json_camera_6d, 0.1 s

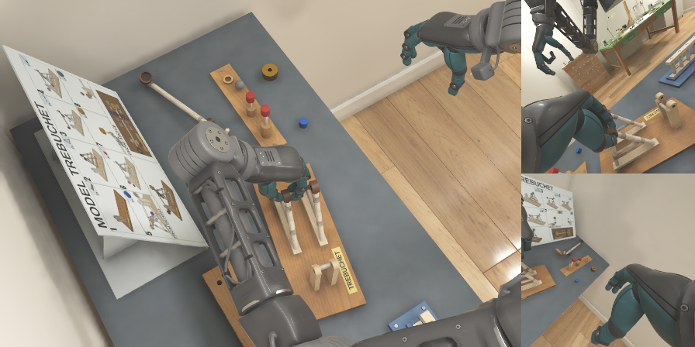R 277 -166 1010, 4 46 89, -67 -65 37, 76, tips 15 0 124, 24 90 125, 6 93 125, -10 40 66. L 44 34 1065, 13 44 89, -94 34 -3, 10, tips 16 -34 125, 24 -58 126, 7 -59 126, -10 -44 55. Base. Camera 1108, -4 -46 -89
{"right": {"position": [0.277, -0.166, 1.010], "rotation": [-0.741, 0.610, -0.281, -0.670, -0.646, 0.366], "gripper": 0.076, "thumb": [0.015, 0.000, 0.124], "index": [0.024, 0.090, 0.125], "middle": [0.006, 0.093, 0.125], "ring": [-0.010, 0.040, 0.066]}, "left": {"position": [0.044, 0.034, 1.065], "rotation": [0.319, 0.828, -0.461, -0.938, 0.344, -0.031], "gripper": 0.010, "thumb": [0.016, -0.034, 0.125], "index": [0.024, -0.058, 0.126], "middle": [0.007, -0.059, 0.126], "ring": [-0.010, -0.044, 0.055]}, "base": [0.000, 0.000, 0.000]}

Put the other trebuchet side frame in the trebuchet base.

{"right": {"position": [0.268, -0.151, 1.025], "rotation": [-0.562, 0.742, -0.364, -0.826, -0.485, 0.288], "gripper": 0.054, "thumb": [0.015, 0.013, 0.124], "index": [0.024, 0.077, 0.125], "middle": [0.006, 0.081, 0.125], "ring": [-0.010, 0.040, 0.066]}, "left": {"position": [0.043, 0.028, 1.054], "rotation": [0.322, 0.827, -0.460, -0.937, 0.347, -0.032], "gripper": 0.025, "thumb": [0.015, -0.026, 0.124], "index": [0.024, -0.068, 0.125], "middle": [0.007, -0.068, 0.125], "ring": [-0.010, -0.043, 0.059]}, "base": [0.000, 0.000, 0.000]}
